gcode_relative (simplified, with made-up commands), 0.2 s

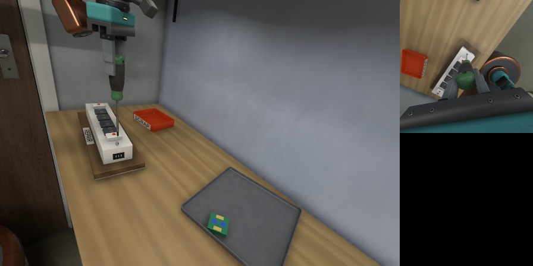R 593 51 291, 1 0 -100, -48 -88 0, 33. Camera 584 -435 389, 43 78 -45, 90 -39 19

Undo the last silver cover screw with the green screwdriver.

G91 G1 X-4.4 Y20.9 Z3.1 A-0.3 B-0.2 C-17.3 S0.4
